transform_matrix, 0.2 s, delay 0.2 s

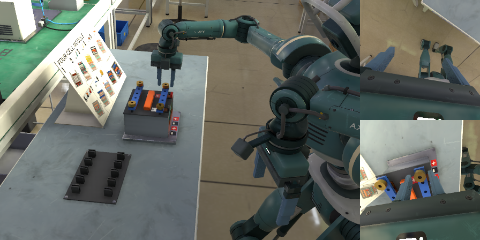R 416 -504 158, 2 -1 -100, -95 30 -2, 37. L 329 257 331, 0 0 -100, 0 -100 0, 110. Base. Camera 600 699 824, -17 -81 -57, -98 17 4
right matrix: -0.300 -0.954 0.019 0.416 -0.954 0.300 -0.011 -0.504 0.004 -0.022 -1.000 0.158; gripper: 0.037
left matrix: 1.000 0.001 0.001 0.329 0.001 -1.000 0.000 0.257 0.001 0.000 -1.000 0.331; gripper: 0.110
base: 0.000 0.000 0.000

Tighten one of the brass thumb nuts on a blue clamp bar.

right matrix: 0.077 -0.997 0.017 0.420 -0.997 -0.077 -0.008 -0.485 0.009 -0.016 -1.000 0.189; gripper: 0.042
left matrix: 1.000 0.002 0.001 0.329 0.002 -1.000 0.000 0.257 0.001 0.000 -1.000 0.331
